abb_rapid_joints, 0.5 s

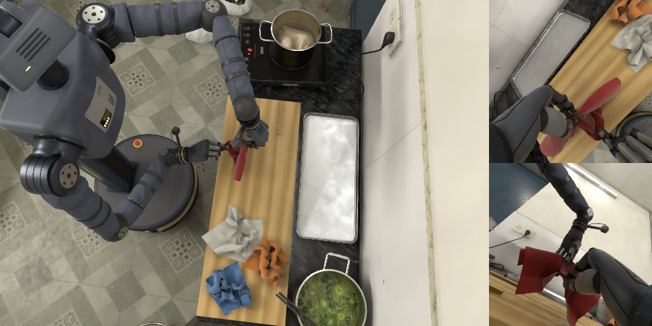R joints 12 18 -73 95 -99 -65 113, 459 31 846, 93 21 -31, 31 0 95, 0, tips 15 39 126, 16 52 126, 7 45 63, -10 43 56, -22 42 51. L joints 86 23 -96 89 77 -76 56, 534 43 898, -41 8 -91, -89 19 42, 2, tips 15 -40 122, 21 -56 125, 4 -57 125, -13 -53 122, -28 -55 109. Torso joints 681. Base. Camera 577 -389 2007, -4 30 -95, 99 14 1
T_ROB_R: MoveAbsJ [11.7,18.1,-72.6,95.3,-98.9,-65.1,112.8], vmax, fine, tool0;
T_ROB_R: g_MoveTo 0.0;
T_ROB_R: Set_thumb [14.5,39.3,125.8];
T_ROB_R: Set_index [16.5,52.0,125.7];
T_ROB_R: Set_middle [6.6,45.0,62.6];
T_ROB_R: Set_ring [-10.1,42.6,55.9];
T_ROB_R: Set_little [-21.9,42.0,50.9];
T_ROB_L: MoveAbsJ [86.2,22.8,-95.6,88.5,76.6,-75.8,56.1], vmax, fine, tool0;
T_ROB_L: g_MoveTo 1.6;
T_ROB_L: Set_thumb [15.5,-39.9,122.4];
T_ROB_L: Set_index [21.1,-55.8,124.6];
T_ROB_L: Set_middle [3.8,-57.1,124.6];
T_ROB_L: Set_ring [-12.8,-53.0,122.0];
T_ROB_L: Set_little [-27.5,-55.1,109.3];
Set_torso [680.5];
Set_base [0.0,0.0,0.0];

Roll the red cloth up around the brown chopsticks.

T_ROB_R: MoveAbsJ [11.0,17.6,-73.4,94.1,-100.8,-66.8,113.4], vmax, fine, tool0;
T_ROB_R: Set_thumb [15.5,52.7,121.7];
T_ROB_R: Set_index [18.1,41.6,122.4];
T_ROB_R: Set_middle [6.6,45.0,62.5];
T_ROB_R: Set_ring [-10.7,42.2,56.6];
T_ROB_R: Set_little [-21.5,42.0,50.9];
T_ROB_L: g_MoveTo 0.4;
T_ROB_L: Set_thumb [15.6,-41.7,121.9];
T_ROB_L: Set_index [20.9,-53.4,123.6];
T_ROB_L: Set_middle [3.9,-56.5,124.3];
T_ROB_L: Set_ring [-12.8,-53.2,122.0];
Set_base [-0.1,0.0,0.0];
